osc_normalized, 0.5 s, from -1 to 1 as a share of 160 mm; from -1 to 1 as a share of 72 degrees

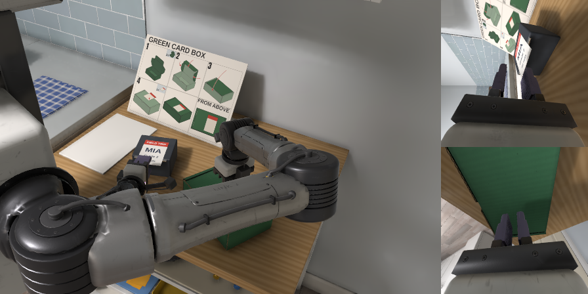R 536 -92 119, 0 0 -100, 98 -18 0, 14. L 419 143 106, 78 61 -14, -11 -8 -99, 30. Base. Camera -54 -564 838, 59 52 -62, 70 -71 7

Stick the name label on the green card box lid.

[0.240, -0.048, 0.151, 0.000, 0.000, 0.000, 0.71, 0.000, 0.000, 0.000, 0.000, 0.000, 0.000, 0.37, 0.000, 0.000, 0.000]
